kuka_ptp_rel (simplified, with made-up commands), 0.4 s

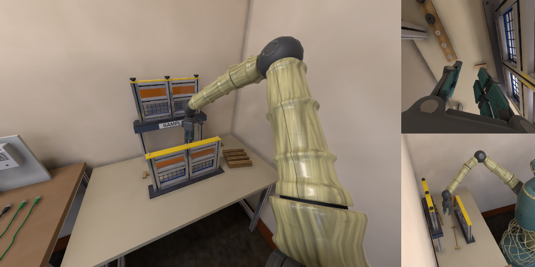R joints 139 31 16 92 141 53 -32, 814 -371 196, 6 4 -100, -74 67 -2, 37. Torso joints 555. Base. Head -31 30. Camera 128 -47 679, 74 -44 -50, -51 -86 0

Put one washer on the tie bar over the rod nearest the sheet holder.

PTP_REL {A1 -9.34, A2 0.75, A3 1.14, A4 -7.11, A5 0.14, A6 -4.62, A7 9.97}
GRIP(33.1)
